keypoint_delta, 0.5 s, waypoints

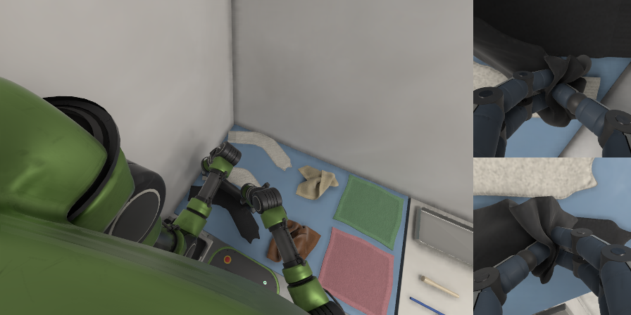R 54 863 270, 0 100 0, 61 0 -79, 0, tips 0 -9 145, 12 7 147, -12 8 147. L -100 862 394, 0 100 0, -99 0 14, 0, tips 0 8 145, 12 -7 146, -12 -7 147. Base. Head 29 60. Camera 1757, 0 86 50, 100 0 0

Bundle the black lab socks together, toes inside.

R490502480499500500499500500t500532479i500474485m500475486 L489502480501499500501499500t500469480i500524487m500526486 B500500500
